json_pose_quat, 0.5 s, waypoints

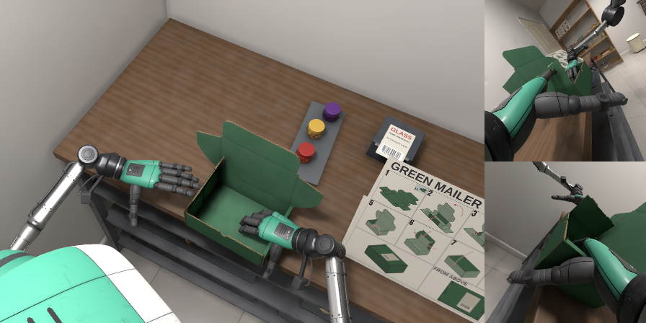R 479 -65 7, 6 38 -92, 2 92 38, 91, tips 92 -12 93, 21 93 125, 4 94 125, -12 77 122, -28 82 110. L 451 178 63, 15 -56 -82, -20 79 -58, 96, tips 107 0 80, 26 -143 97, 4 -154 101, -17 -139 102, -39 -125 83. Base. Camera 39 -180 1124, 48 19 -85, 45 -89 5
{"right": {"position": [0.479, -0.065, 0.007], "rotation": [0.029, 0.017, 0.980, 0.195], "gripper": 0.091, "thumb": [0.092, -0.012, 0.093], "index": [0.021, 0.093, 0.125], "middle": [0.004, 0.094, 0.125], "ring": [-0.012, 0.077, 0.122], "little": [-0.028, 0.082, 0.110]}, "left": {"position": [0.451, 0.178, 0.063], "rotation": [0.039, -0.119, 0.945, -0.301], "gripper": 0.096, "thumb": [0.107, 0.000, 0.080], "index": [0.026, -0.143, 0.097], "middle": [0.004, -0.154, 0.101], "ring": [-0.017, -0.139, 0.102], "little": [-0.039, -0.125, 0.083]}, "base": [0.000, 0.000, 0.000]}

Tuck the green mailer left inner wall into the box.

{"right": {"position": [0.478, -0.065, -0.002], "rotation": [0.018, 0.021, 0.979, 0.204], "gripper": 0.090, "thumb": [0.091, -0.012, 0.093], "middle": [0.004, 0.093, 0.125], "ring": [-0.012, 0.078, 0.122]}, "left": {"position": [0.462, 0.136, 0.040], "rotation": [0.023, -0.067, 0.958, -0.279], "middle": [0.006, -0.152, 0.104], "ring": [-0.018, -0.145, 0.097], "little": [-0.040, -0.127, 0.082]}}
